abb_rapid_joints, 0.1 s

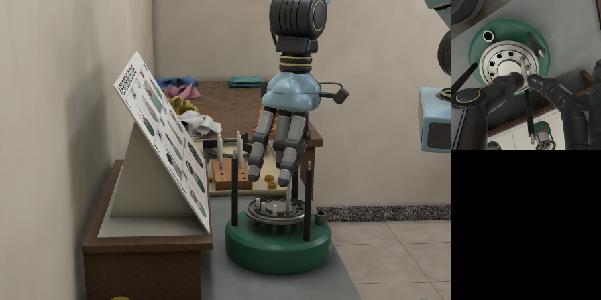R joints -23 28 36 114 -23 40 -5, 422 478 1006, 1 7 -100, 22 97 7, 3, tips 0 -15 175, 30 101 174, 0 12 177, -30 95 176. Torso joints 522. Base. Camera 241 1598 1369, 25 -92 -29, -96 -27 0
MoveAbsJ [-23.3,28.5,35.6,114.3,-22.9,40.4,-4.9], vmax, fine, tool0;
g_MoveTo 2.9;
Set_thumb [0.0,-14.7,175.3];
Set_index [30.3,101.3,174.4];
Set_middle [0.0,11.5,177.5];
Set_ring [-30.3,95.1,175.8];
Set_torso [522.3];
Set_base [0.0,0.0,0.0];

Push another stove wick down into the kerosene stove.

MoveAbsJ [-24.7,30.5,33.8,115.0,-24.8,37.7,-3.5], vmax, fine, tool0;
g_MoveTo 0.0;
Set_thumb [0.0,-8.7,173.1];
Set_index [30.3,107.9,170.3];
Set_middle [0.0,1.8,173.5];
Set_ring [-30.3,95.0,175.9];
Set_base [0.1,0.0,0.0];
